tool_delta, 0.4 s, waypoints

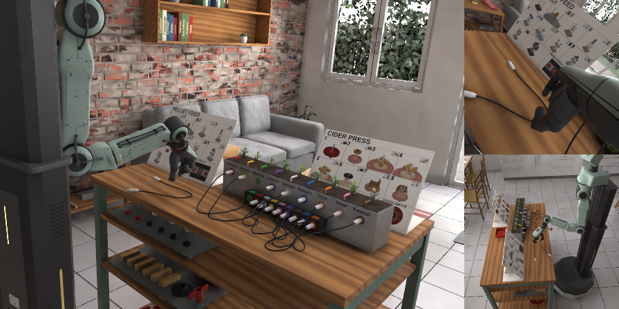R -179 549 1535, -10 99 4, 31 0 95, 18, tips 22 31 129, 23 82 131, 8 53 90, -13 48 80. Base. Camera 1468, 2 28 96, 100 -5 0

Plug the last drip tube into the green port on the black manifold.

R572558521493512542496t500503500i501496500m500500500r500500501 B500500500
